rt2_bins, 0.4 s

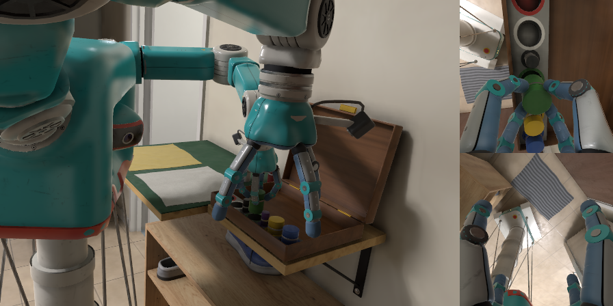R 343 -332 239, -1 -1 -100, -90 -43 1, 126, tips 0 -73 123, 72 0 123, 0 72 123, -72 0 123. L 415 53 86, 10 18 -98, 33 92 20, 29, tips 0 21 123, 22 0 122, 0 -21 123, -21 0 123. Base. Camera 226 -760 427, 14 95 -29, 99 -12 8

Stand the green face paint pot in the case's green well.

0 128 128 128 128 128 128 0 128 128 128 128 128 128 128 128 128 128 128 128 128 128 126 128 128 128 226 128 128 128 128 129 128 128 128 128 128 129 128 128 128 128
